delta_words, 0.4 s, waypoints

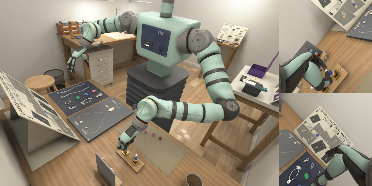R -282 363 702, 0 100 0, -69 0 -72, 81, tips 13 -10 103, 18 89 104, 3 90 105. L -2 529 355, 2 100 -1, 73 -1 69, 2, tips 14 -28 90, 15 -47 91, 5 -36 57. Base. Camera 582, 6 57 82, 99 -10 0

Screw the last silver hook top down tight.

R right 0t500500500 L left 1 up 1 tipaway 1 cw 49 close 2t500495498i501506498m500499497 B500500500
